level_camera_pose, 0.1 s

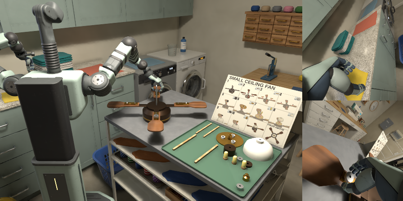R 33 593 1467, 0 100 0, 97 0 -25, 37, tips 13 15 104, 18 64 105, 4 64 106, -10 65 102. L -798 430 1442, 0 100 0, 15 0 -99, 48, tips 13 -9 104, 17 -70 106, 4 -70 105, -10 -71 103. Base. Camera 712, -1 42 91, 100 1 0
R508648617500600500597500475037t500500500i500500500m500500500r500500500 L300608610500600500515500401048t500500500i500500500m500500500r500500500 B500500500

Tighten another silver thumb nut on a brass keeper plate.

R508648616500600500598500521044t500497500i500504500m500502500r500503500 L300607610500600500515500401048i501500499m500499501
